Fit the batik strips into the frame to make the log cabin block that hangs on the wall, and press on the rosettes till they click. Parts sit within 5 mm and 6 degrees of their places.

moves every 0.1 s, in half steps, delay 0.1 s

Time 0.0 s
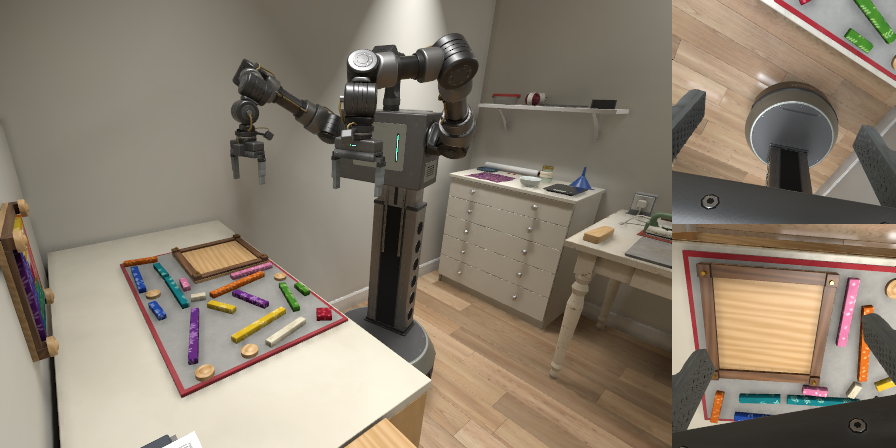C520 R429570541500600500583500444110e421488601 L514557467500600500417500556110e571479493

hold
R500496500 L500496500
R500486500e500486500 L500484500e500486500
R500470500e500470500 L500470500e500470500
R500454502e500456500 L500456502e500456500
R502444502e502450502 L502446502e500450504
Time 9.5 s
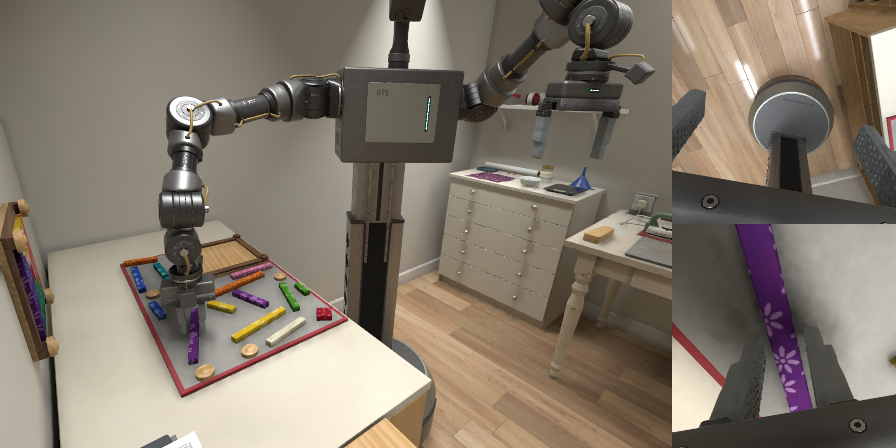C520 R420632426500600500594500533030e413519469 L608524417500600500401500488110e634447475

hold
hold
hold
hold
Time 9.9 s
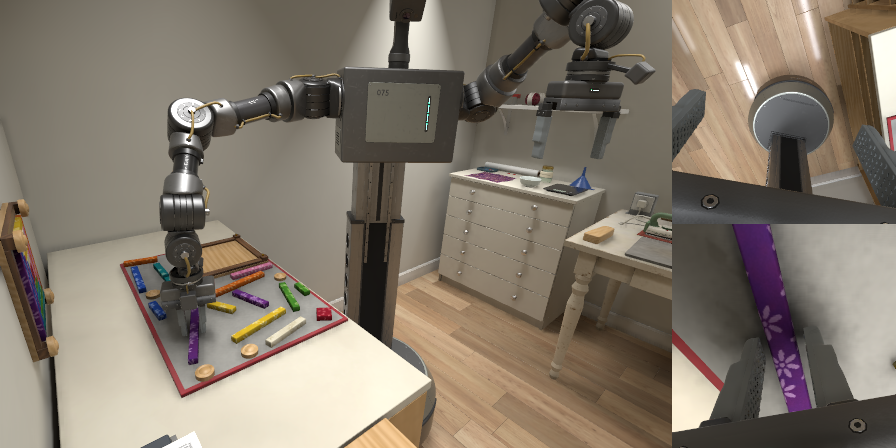C520 R420633425500600500594500533030e413519469 L608524417500600500401500488110e634447475

hold
R498498500
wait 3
R500500502502500500470
hold
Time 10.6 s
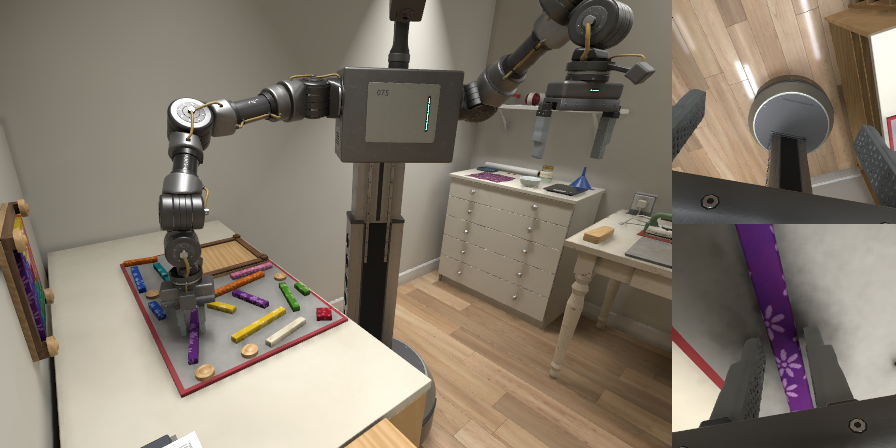C520 R419633425500600500594500533030e413519469 L608524417500600500401500488110e634447475

R500500500500500500500
hold
R500480502
R498446508
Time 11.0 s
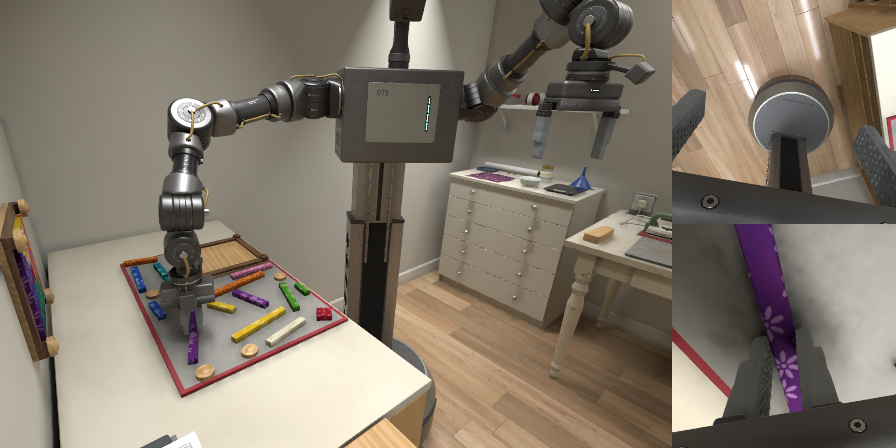C520 R419633426500600500594500533018e414519469 L608524417500600500401500488110e634447475

R495430528500486500500
R489444559500462500500
R482470583500440500500
R479490595502432500500e450490578
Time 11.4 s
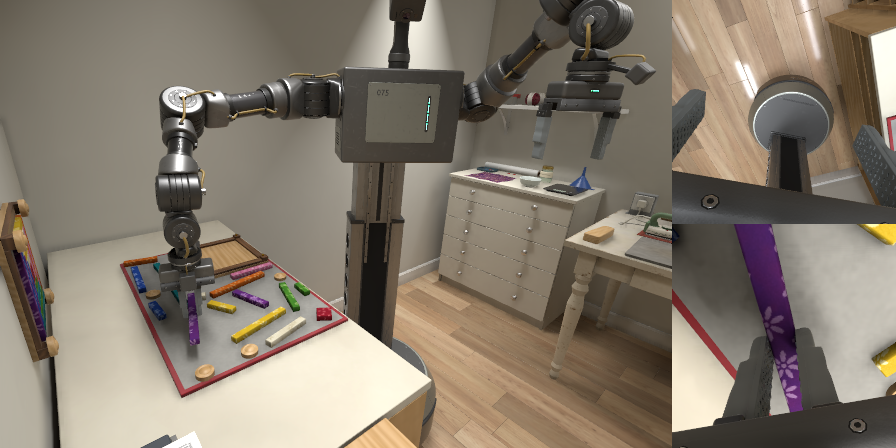C520 R418623431500600500590500543018e407512476 L608524417500600500401500488110e634447475

R479498597502432500500e454500582
R479502597502432500500
R481500595500432498500
R481500597500432498500
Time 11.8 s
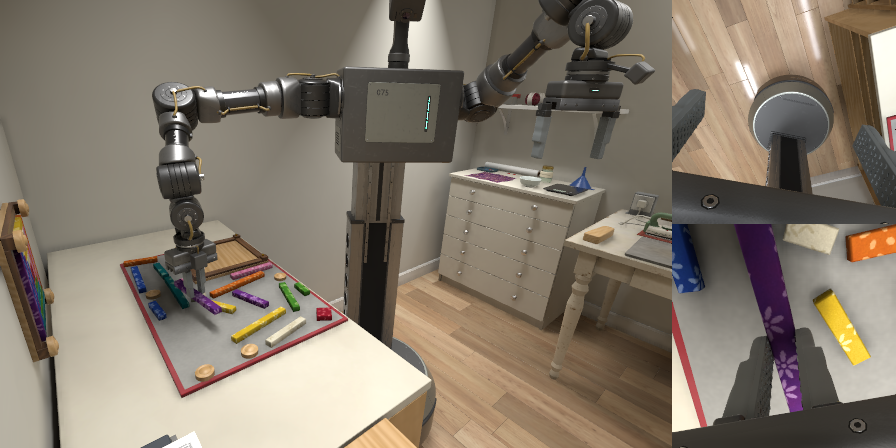C520 R414621448499600500565500576018e397510492 L608524417500600500401500488110e634447475

R481500599500430500500
R479500597500430500500
R479500595500432500500
R479500595500432500500
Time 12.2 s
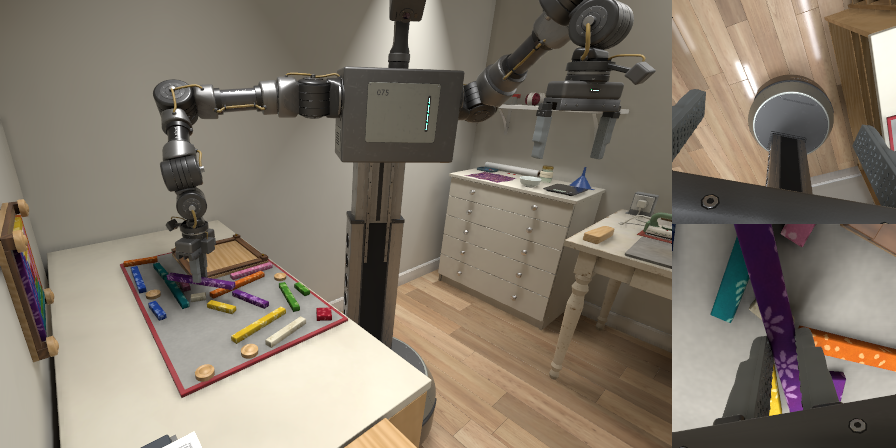C520 R409621469500600500517500599018e390509509 L608524417500600500401500488110e634447475

R479500595500432500500
R479502597500432500500
R480506591500432500500
R484510579500430500500
